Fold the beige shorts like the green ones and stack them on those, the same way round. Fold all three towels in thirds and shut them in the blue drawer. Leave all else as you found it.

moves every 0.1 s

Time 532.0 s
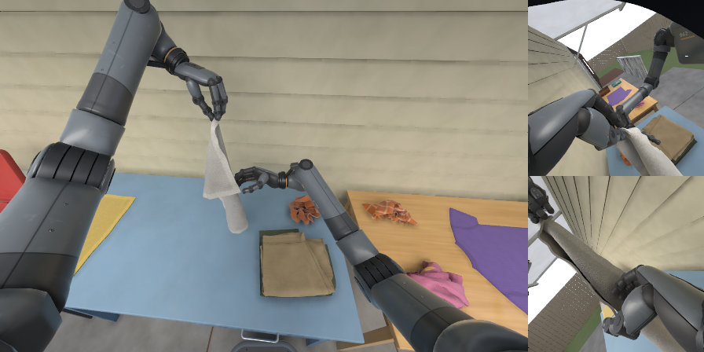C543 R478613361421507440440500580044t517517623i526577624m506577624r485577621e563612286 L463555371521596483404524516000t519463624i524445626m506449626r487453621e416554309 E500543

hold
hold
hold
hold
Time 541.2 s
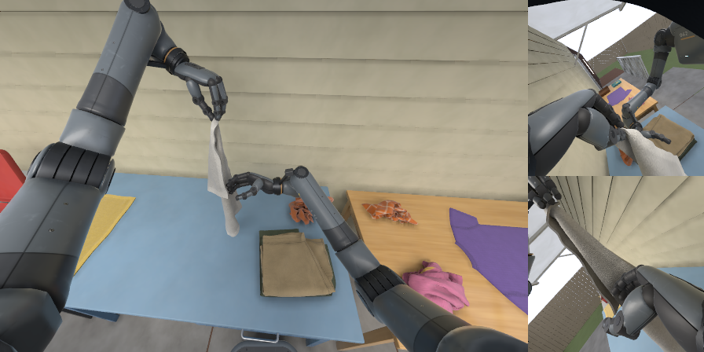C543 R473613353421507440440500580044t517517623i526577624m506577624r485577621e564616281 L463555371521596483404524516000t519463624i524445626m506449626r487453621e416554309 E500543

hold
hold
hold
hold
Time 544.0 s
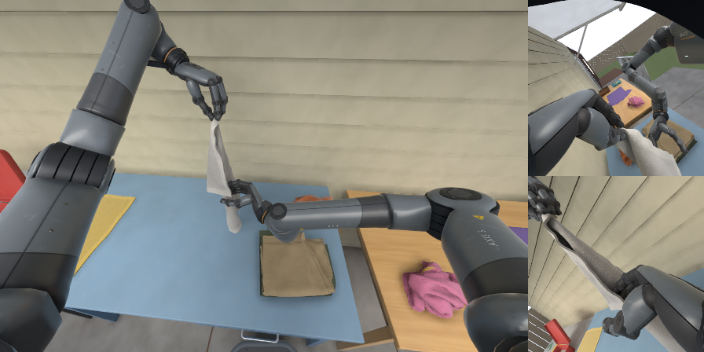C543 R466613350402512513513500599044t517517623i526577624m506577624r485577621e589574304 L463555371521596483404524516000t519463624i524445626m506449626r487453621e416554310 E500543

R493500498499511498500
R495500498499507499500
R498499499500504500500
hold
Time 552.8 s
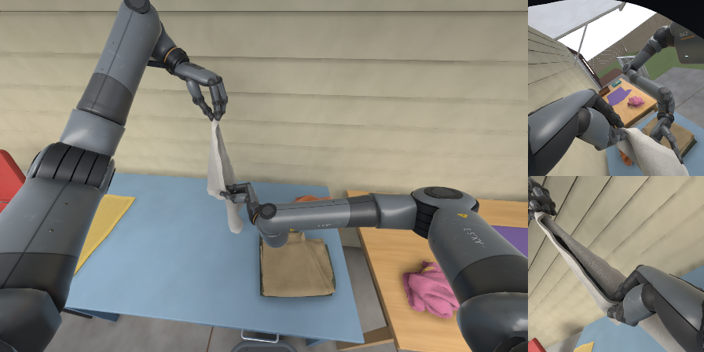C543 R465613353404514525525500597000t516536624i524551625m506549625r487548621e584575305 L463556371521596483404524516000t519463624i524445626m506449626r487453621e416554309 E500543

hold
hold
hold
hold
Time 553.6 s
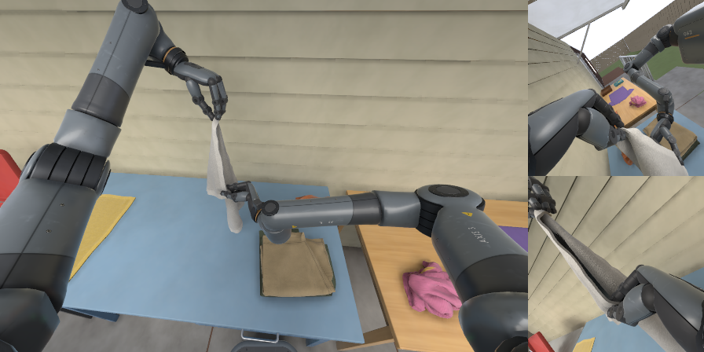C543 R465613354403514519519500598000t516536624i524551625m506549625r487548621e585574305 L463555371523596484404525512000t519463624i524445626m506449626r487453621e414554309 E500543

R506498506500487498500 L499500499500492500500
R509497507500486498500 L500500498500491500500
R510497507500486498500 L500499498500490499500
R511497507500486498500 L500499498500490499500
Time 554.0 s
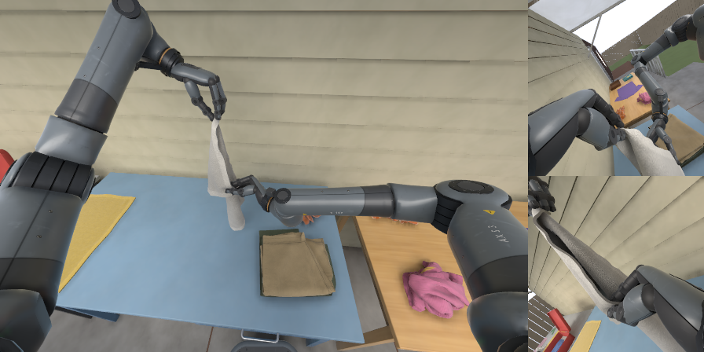C543 R469612356402518499499499600000t516536624i524551625m506549625r487548621e590569304 L463555370525596487403525499000t519463624i524445626m506449626r487453621e408556305 E500543

R511496506500486499500 L499500498500491499500
R512496506500486498500 L499500498500491499500
R513496506500486498500 L499500498499490499500
R514495507502487496500 L500499497500490499500
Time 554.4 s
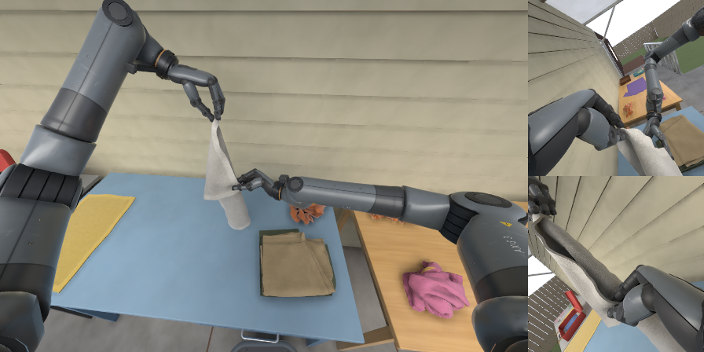C543 R474610358405521478478500598000t516536624i524551625m506549625r487548621e595573299 L463555370528596490405526484000t519463624i524445626m506449626r487453621e403559302 E500543

R515495506503489494500 L500499497500489499500
R518493505505490493500 L500500496500487499500e487510489
R520493505506491492500 L499500496500487498500
R522491505507491492500 L498499496501487498500
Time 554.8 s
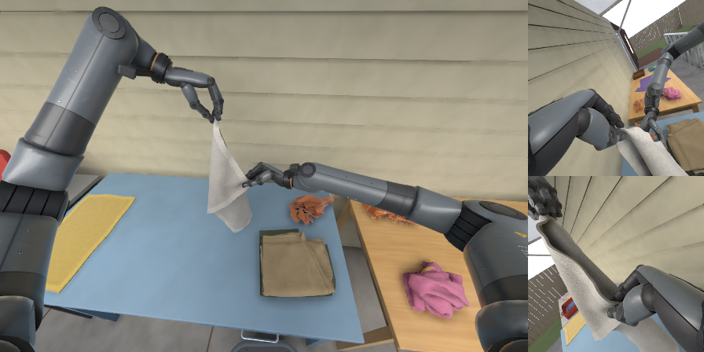C543 R482608361412534467463495593000t516536624i524551625m506549625r487548621e599575296 L463555369531595496410528467000t518463624i524445626m506449626r487453621e397563297 E500543

R522490505507491491500 L498499495501486499500
R521490504507492491500 L499500495500486499500
R522488504507492491500 L499500495500487498500
R520488502507496491500 L499500496501488498500
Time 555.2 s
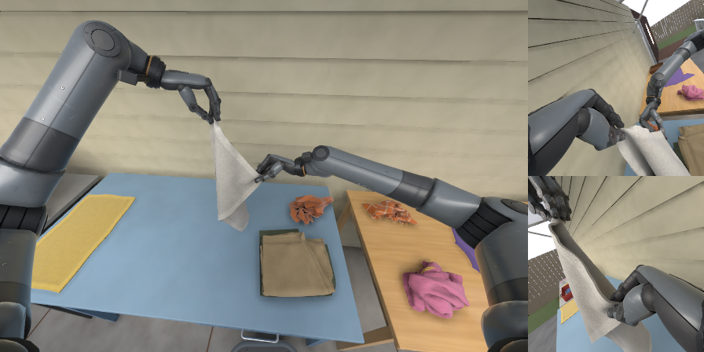C543 R492604362422549462452492587000t516537624i524551625m506549625r487548621e601572295 L462555367532595504419530449000t518463624i524446626m506449626r487453621e391565290 E500543

R518488500508501491500 L499500496501489499500
R517487500509503491500e514466493 L500500495501489500500
R517487499509505490500e514463491 L500500495501490500500
R517486499509506490500e511462490 L499500495501490499500
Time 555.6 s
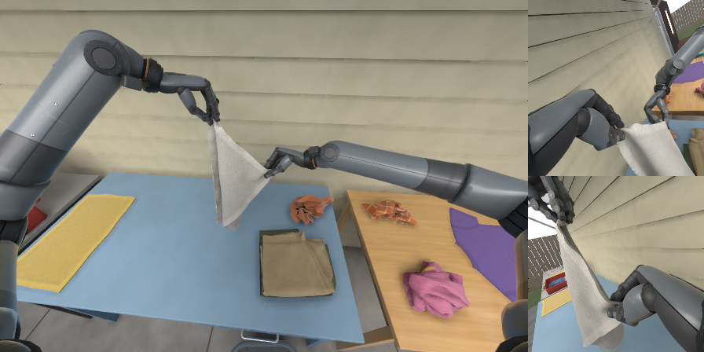C543 R500599363428564474456487589000t516537624i524551625m506549625r487548621e607558292 L462555366532594510428531437000t518463624i524446626m506449626r487453621e386565285 E500543

R516486499508506491500 L499500495502490499500
R515485500508506491500 L499501496502490500500
R515485499509506490500 L500501496501490500500
R514483498509506491500 L500501496501490499500
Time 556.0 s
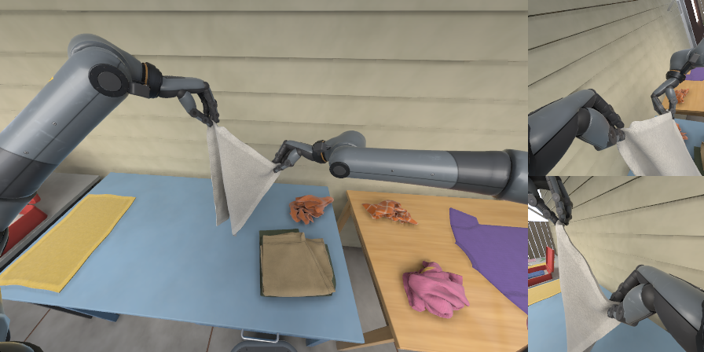C543 R507593363436576490462480590000t516537624i524551625m506549625r487548621e611542287 L461556364530594518439533428000t518463624i524446626m506449626r487453621e383565281 E500543

R512483497508505491500 L500501496501491499500
R512483497508506491500 L501501496501490500500
R512481497508506491500 L501500496501490500500
R511479497508507491500 L500501497501490500500
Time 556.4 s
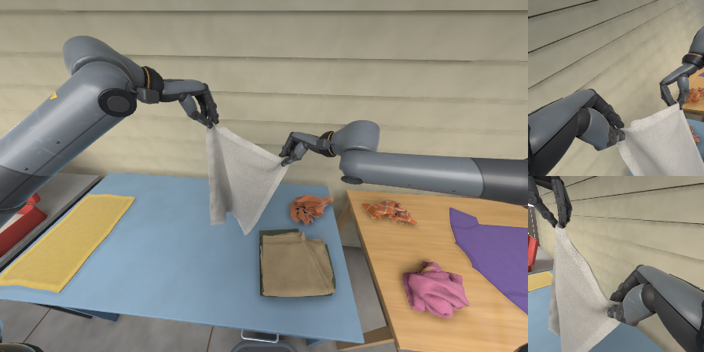C543 R513585363447584505467474591000t516537624i524551625m506549625r487548621e614541280 L461556363527593524451534420000t517463624i524446626m506448626r487453621e381565277 E500543

R510476498508507490500 L500501497501490500500
R509474498507507490500 L500501497501489500500
R508472498506507490500 L500501497501489500500
R509469498506508490500e498482494 L500501497501490500500
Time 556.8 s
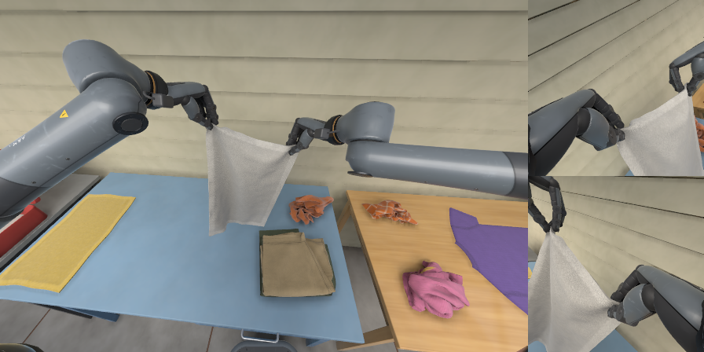C543 R518574362461590519473469591000t516537624i524551625m506549625r487548621e616537276 L461556362523593529464536414000t517463624i524446626m506448626r487453621e380564276 E500543

R508468497506508490500e498483495 L500502497501490500500
R508466497506508489500 L501501497502489500500
R507466497506507490500 L501501498501490500500
R505471498505506492500 L501501498501492500500
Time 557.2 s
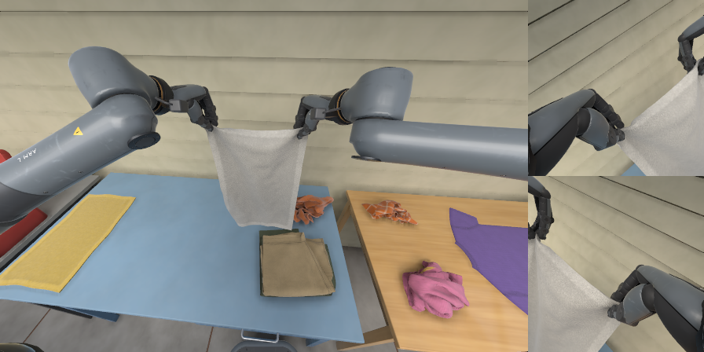C543 R522560362477592532479464591000t516537624i524551625m506549625r487548621e615531275 L461557362518592534478537410000t517462624i524446626m506448626r487453621e380564276 E500543

R503479499503504494500 L500501499501494500500
R501490500502502497500
L500500500500499500500
R500500500
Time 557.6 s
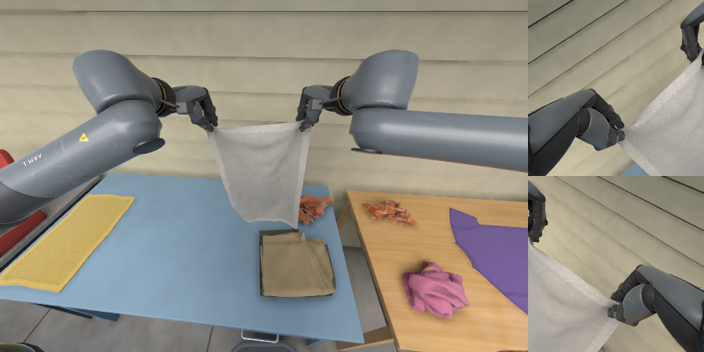C543 R522556362482592535480462590000t516537624i524551625m506549625r487548621e614529275 L461557361517592535482538409000t517462624i524446626m506448626r487453621e381564277 E500543

hold
hold
hold
hold
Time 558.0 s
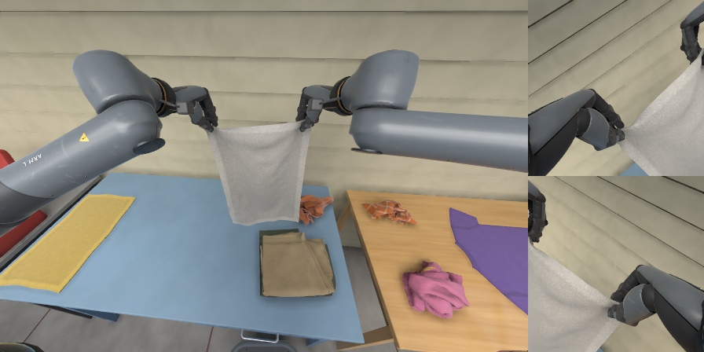C543 R522556362482592535480462590000t516537624i524551625m506549625r487548621e614529275 L461557361517592535481538409000t517462624i524446626m506448626r487453621e381564277 E500543

hold
hold
hold
hold
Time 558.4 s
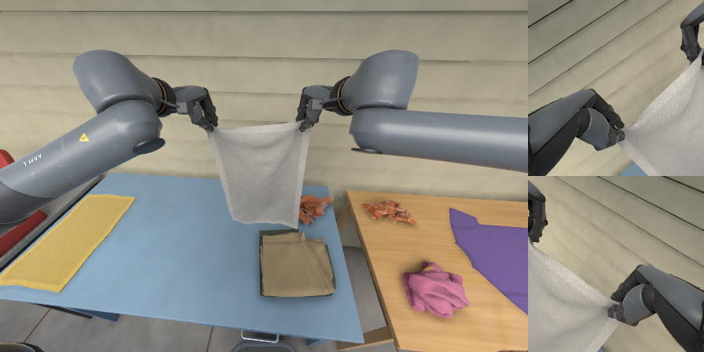C543 R522556362482592535480462590000t516537624i524551625m506549625r487548621e614529275 L461557361517592535481538409000t517462624i524446626m506448626r487453621e381564277 E500543

hold
hold
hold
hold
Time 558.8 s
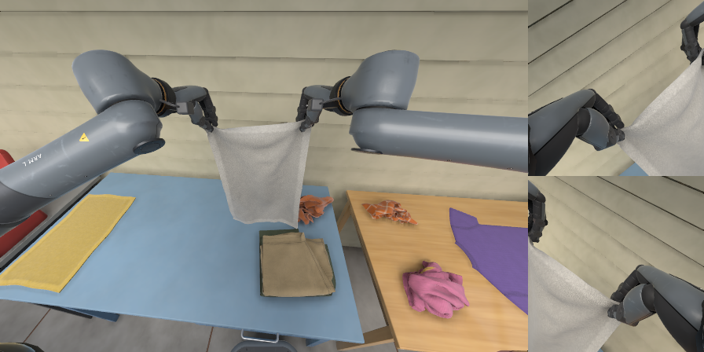C543 R522556362482592535480462590000t516537624i524551625m506549625r487548621e614529275 L461557361517592535481538409000t517462624i524446626m506448626r487453621e381564277 E500543

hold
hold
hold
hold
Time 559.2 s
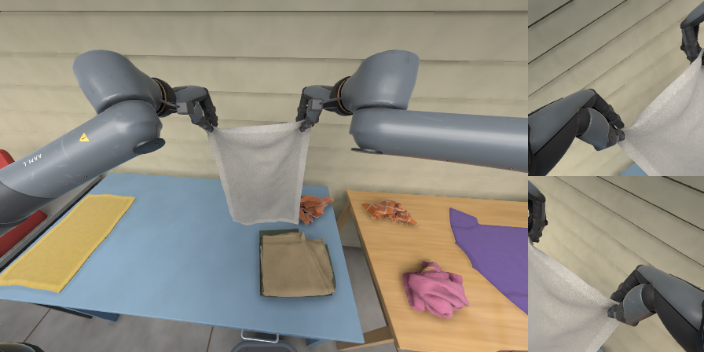C543 R522556362482592535480462590000t516537624i524551625m506549625r487548621e614529275 L461557361517592535481538409000t517462624i524446626m506448626r487453621e381564277 E500543

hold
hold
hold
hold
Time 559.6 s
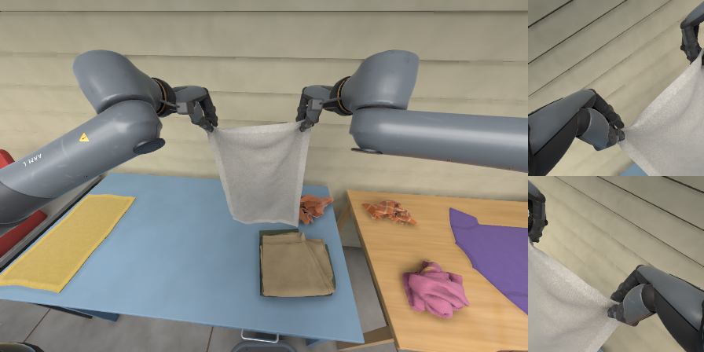C543 R522556362482592535480462590000t516537624i524551625m506549625r487548621e614529275 L461557361517592535481538409000t517462624i524446626m506448626r487453621e381564277 E500543

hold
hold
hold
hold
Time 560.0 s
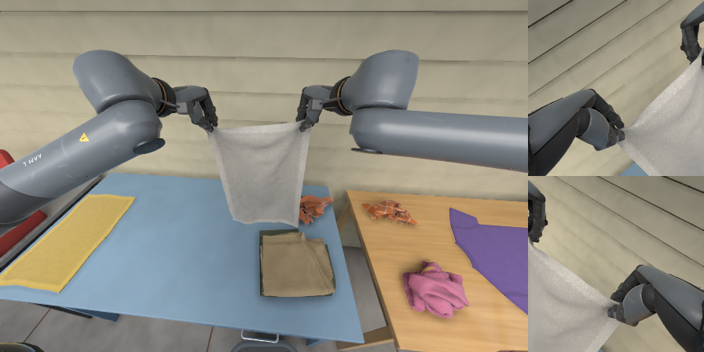C543 R522556362482592535480462590000t516537624i524551625m506549625r487548621e614529275 L461557361517592535481538409000t517462624i524446626m506448626r487453621e381564277 E500543

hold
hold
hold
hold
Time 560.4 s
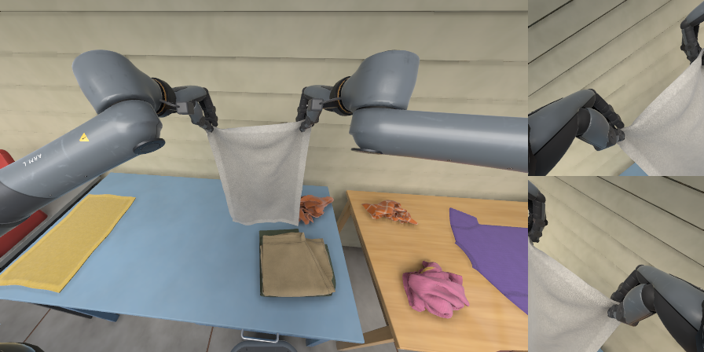C543 R522556362482592535480462590000t516537624i524551625m506549625r487548621e614529275 L461557361517592535481538409000t517462624i524446626m506448626r487453621e381564277 E500543

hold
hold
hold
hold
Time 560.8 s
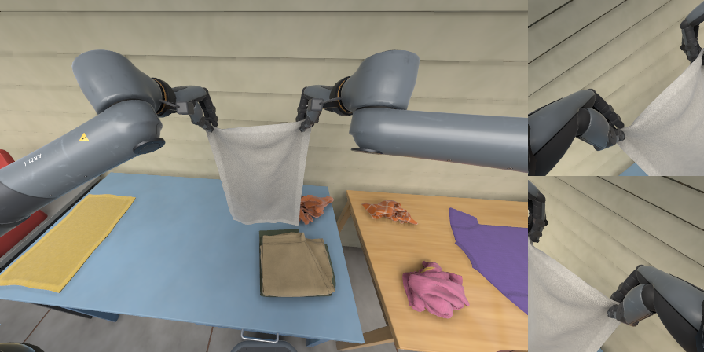C543 R522556362482592535480462590000t516537624i524551625m506549625r487548621e614529275 L461557361517592535481538409000t517462624i524446626m506448626r487453621e381564277 E500543

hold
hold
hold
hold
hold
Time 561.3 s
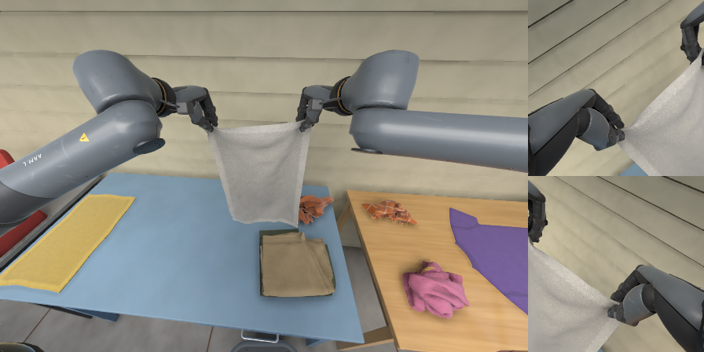C543 R522556362482592535480462590000t516537624i524551625m506549625r487548621e614529275 L461557361517592535481538409000t517462624i524446626m506448626r487453621e381564277 E500543

B500500499
B499500496
B498500489
B497500481
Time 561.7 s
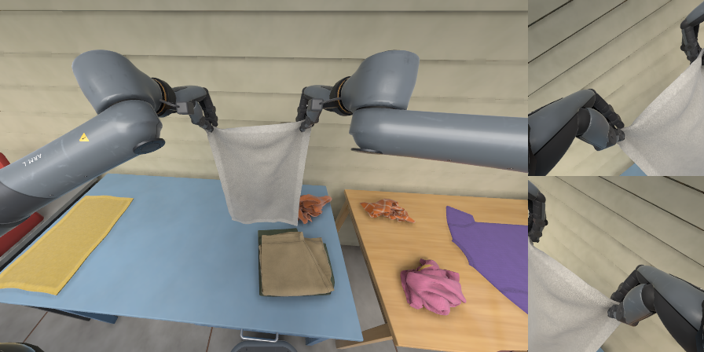C543 R522556362482592534480462590000t516537624i524551625m506549625r487548621e614529276 L461557361517592535482538409000t517462624i524446626m506448626r487453621e381564276 E500543

B496500473
R502499499 B495500467
L502500499 B494500460
R502499499 L502500500 B493500454
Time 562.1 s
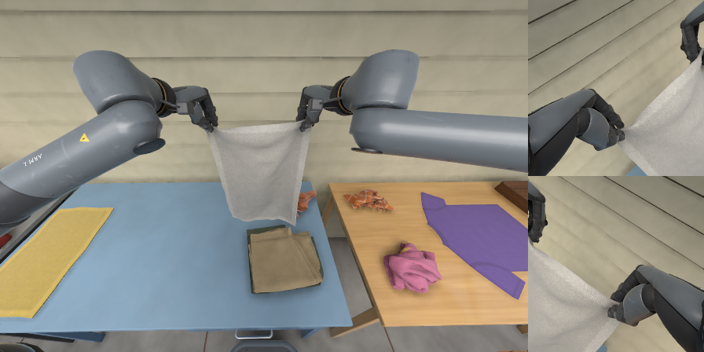C543 R522556362482592535480462590000t515537624i524551625m506549625r487548621e613529277 L461557361517592535481538409000t517462624i524446626m506448626r487453621e380564275 E500543

B491500448
B490500444
B490501438
B489501433
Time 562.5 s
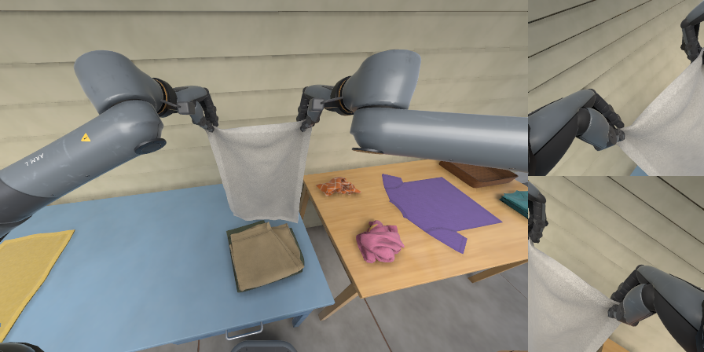C543 R523556362482592535480462590000t515537624i524551625m506549625r487548621e613529278 L461557361517592535482538409000t517462624i524446626m506448626r487453621e379564275 E500543

R501500499 L501499499 B488501429
B488501425
B488501421
R501499499500501500500 B487501419
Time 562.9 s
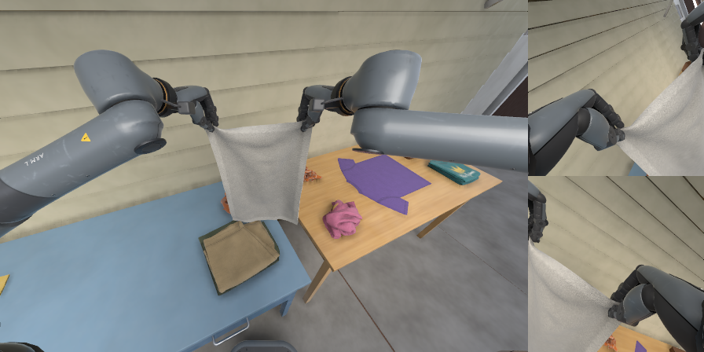C543 R523556361482592535480462590000t515537624i524550625m506550625r487548621e613529278 L462557361517592535482538409000t518463624i524446626m506448626r487453621e379564274 E500543

B486501417
L500499499 B486501415
B486501415
B486501415
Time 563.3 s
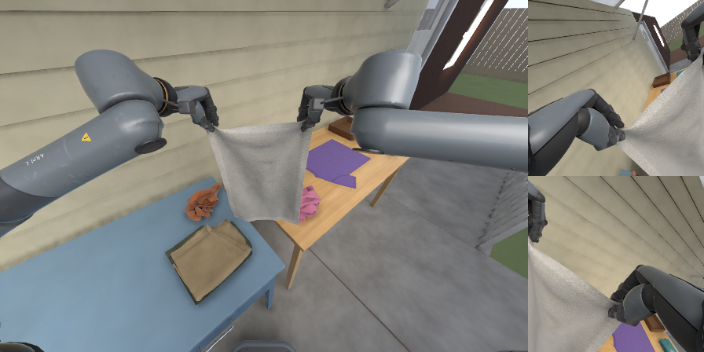C543 R523556361482592535481462591000t515537624i524550625m506550626r487548621e612529279 L462557361517592535482538409000t518463624i524446626m506448626r487453621e379564274 E500543

B486501416
B487501417
B487501419
B487501420
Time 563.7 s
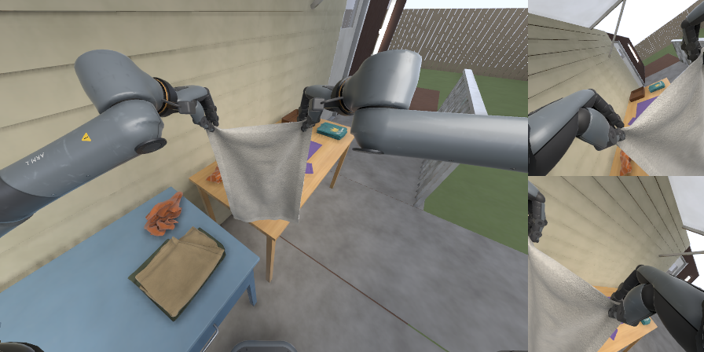C543 R523556361482592535481462591000t514537624i524550625m506550626r487548621e612529279 L462557361517592535482538409000t518463624i524446626m506448626r487453621e379564274 E500543

B487501423
B488501427
L499500499 B489501432
R498500500 B490501437
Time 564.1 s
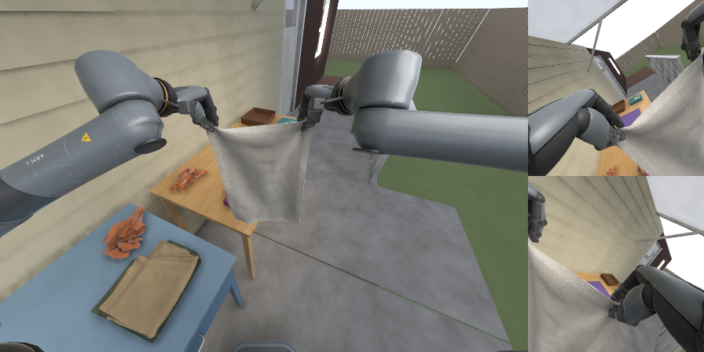C543 R523556362482592535481462591000t514537624i524550625m506550626r487548621e613529278 L462557361517592535482538409000t518463624i524446626m506449626r487453621e379564275 E500543

B490501442
B491501448
B492501454
B494501460
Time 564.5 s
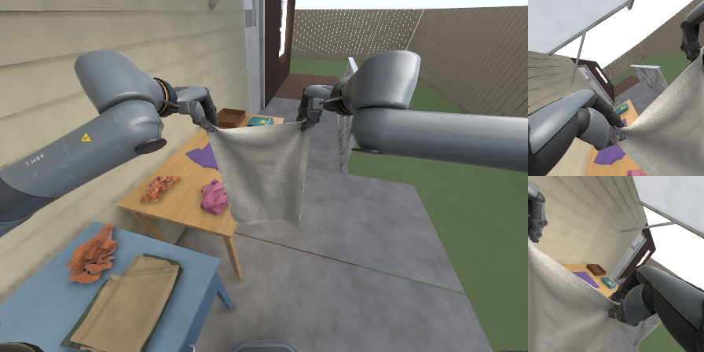C543 R523556362482592535481462591000t514537624i524550625m506550626r487548621e613529277 L462557361517592535482538409000t518463624i524446626m506449626r487453621e380564276 E500543

B495501466
L498500500 B495501473
R498500501 B496501480
B498501488
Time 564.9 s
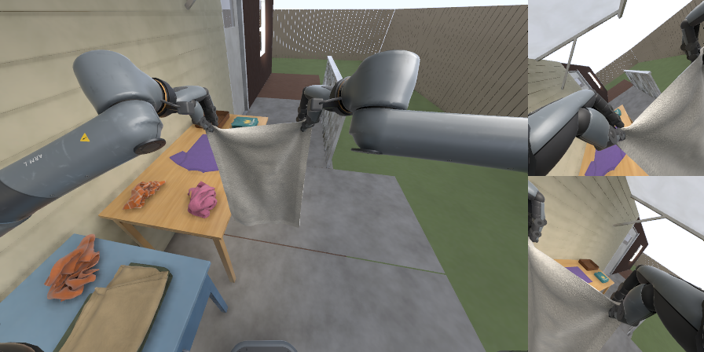C543 R522556362482592535481462591000t514537624i524550625m506550626r487548621e614529276 L461557361517592535482538409000t518463624i524446626m506449626r487453621e380564277 E500543

R498499500500499500500 L498500500 B499501494
B497501499
B490501500
B482501501
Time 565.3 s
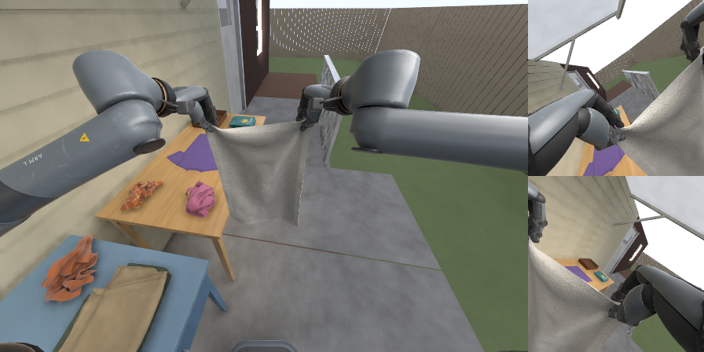C543 R522556361481592534480463591000t514537624i524550625m506550626r487548621e614529275 L461558361517592535482538409000t518463624i524446626m506449626r487453621e381564276 E500543

B473500502
B465500504
L500497493 B457500504
B451500504
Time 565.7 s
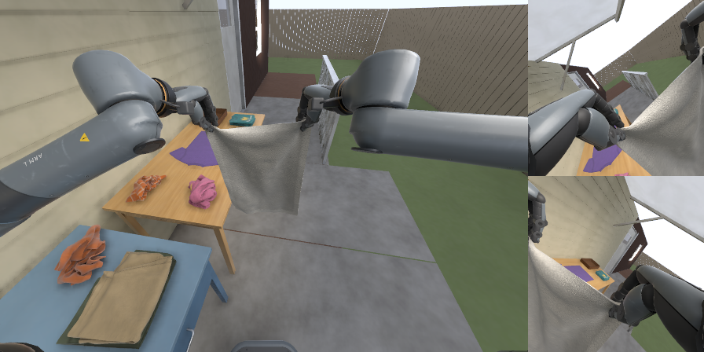C543 R522556362481592534480462590000t514537624i524550625m506550626r487548621e614529278 L461557361517592535482538409000t518463624i524446626m506449626r487453621e381564279 E500543

B445500504
B440500503
B436500503
B433499503
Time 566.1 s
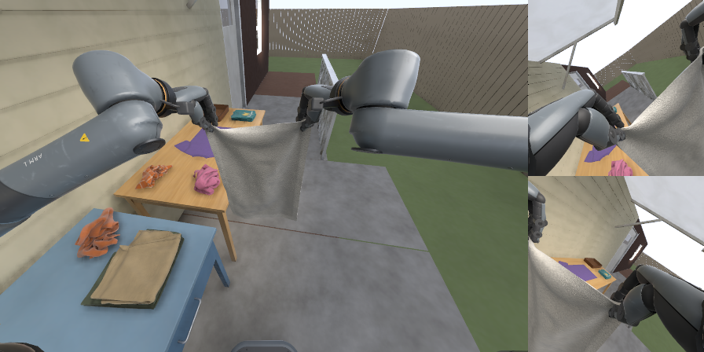C543 R522556362481592534480462591000t514537624i524550625m506550626r487548621e614529278 L461557361517592535482538409000t518463624i524446626m506449626r487453621e381564280 E500543

B431499502
B429499501
B430500500
B431499500
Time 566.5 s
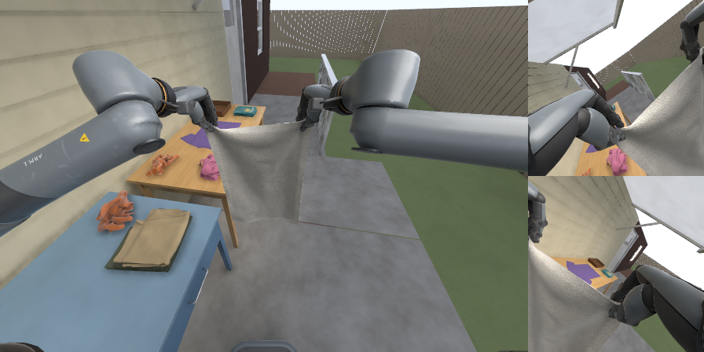C543 R522556362481592535480462590000t514537624i524550625m506550626r487548621e614529279 L461557361517592535482538409000t518463624i524446626m506449626r487453621e381564281 E500543

B433499500
B436500499
B440500497
B446500499
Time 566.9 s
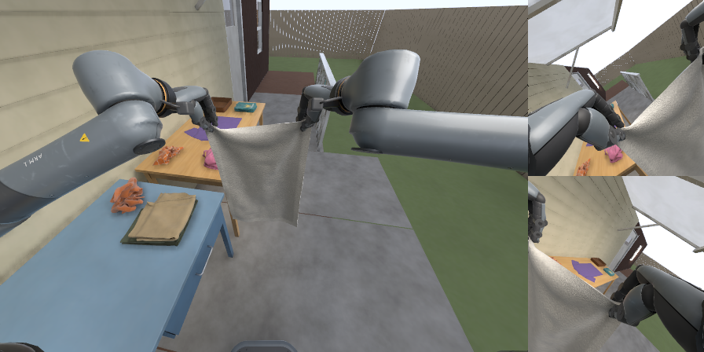C543 R522556362481592535480462590000t514537624i524550625m506550626r487548621e614529279 L461557361517592536482538409000t518463624i524446626m506449626r487453621e381564281 E500543

B452500501
B458500500
B466500500
B473500500
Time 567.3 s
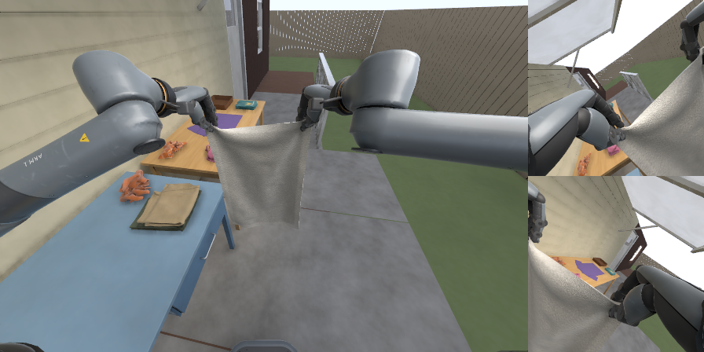C543 R522556362481592535480462590000t514537624i524550625m506550626r487548621e614529277 L461557361517592536482538409000t518463624i524446626m506449626r487453621e381564279 E500543

B482500500
B491500499
B497500501
B499500506
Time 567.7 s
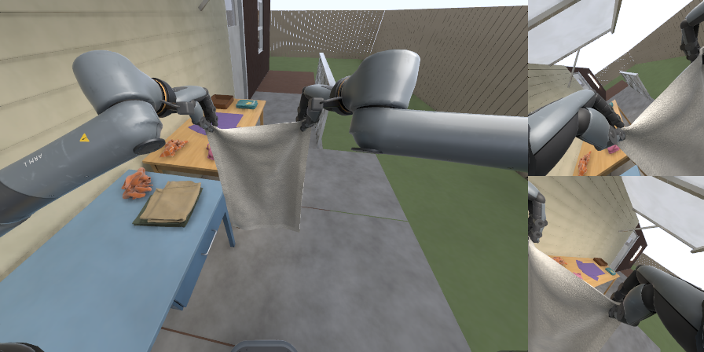C543 R522556362481592535480462590000t514537624i524550625m506550626r487548621e614529275 L461557361517592535482538409000t518463624i524446626m506449626r487453621e381564278 E500543

B499500514
B497500523
R498498497 L498498497500500500500 B496500531
R497498496 L497498496 B495499538
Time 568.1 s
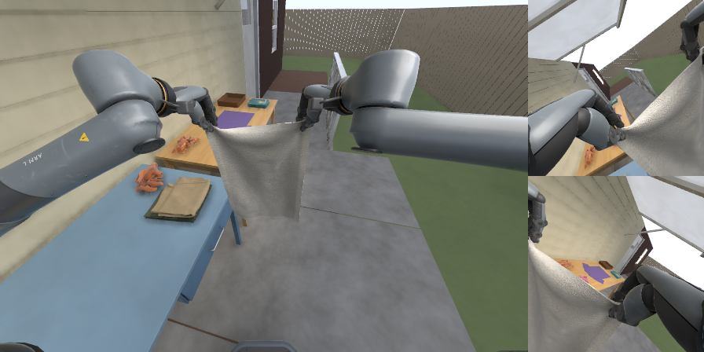C543 R522556362481592534480462590000t514537624i524550625m506550626r487548621e615529274 L461557361516592535482538409000t518463624i524446626m506449626r487453621e381564279 E500543

B494499545
B493499551
B492499557
B491499562
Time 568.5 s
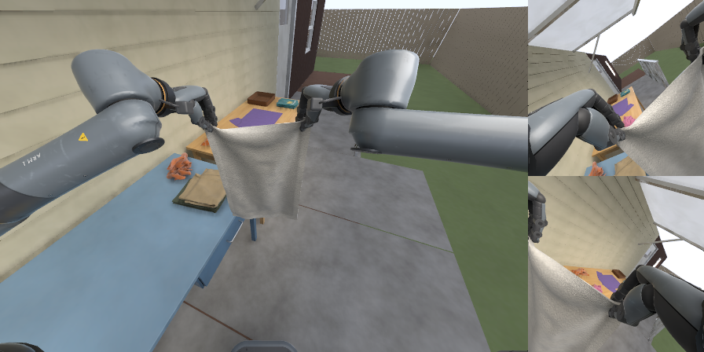C543 R522556362481592534480462590000t514537624i524550625m506550626r487548621e615529273 L461557361517592535482538409000t518463624i524446626m506449626r487453621e382564279 E500543

L499499498 B490499567
R499499498 B490499572
R498499498 B490499575
B489499579
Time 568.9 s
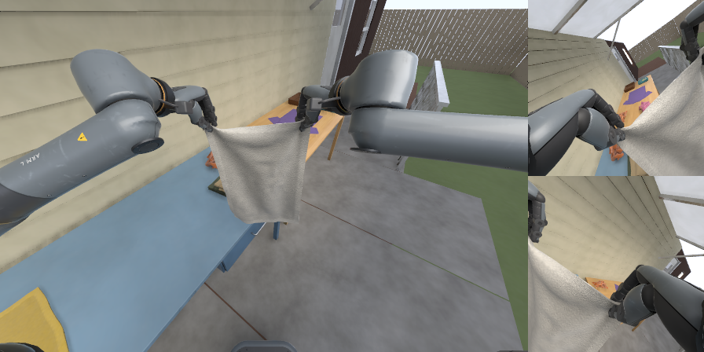C543 R522556362481592534480462590000t514537624i524550625m506550626r487548621e616529273 L461557361517592535482538409000t518463624i524446626m506449626r487453621e382564281 E500543

L500500500 B488499582
B488499583
B489499584
B489499583
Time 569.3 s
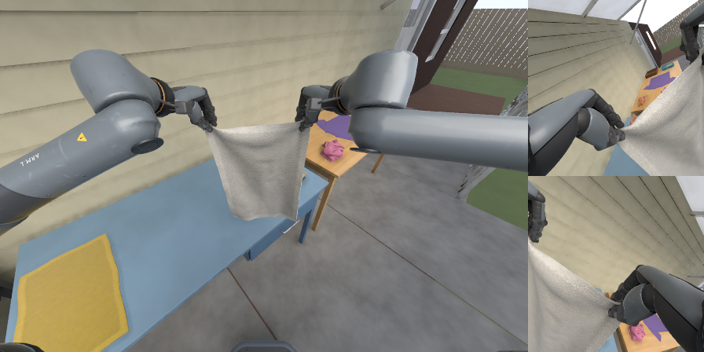C543 R522556362481592534480462590000t514537624i524550625m506550626r487548621e616529273 L461557361517592535481538409000t518463624i524446626m506448626r487453621e382564281 E500543

B488499583
L500500500 B488499581
B489499580
B490499577
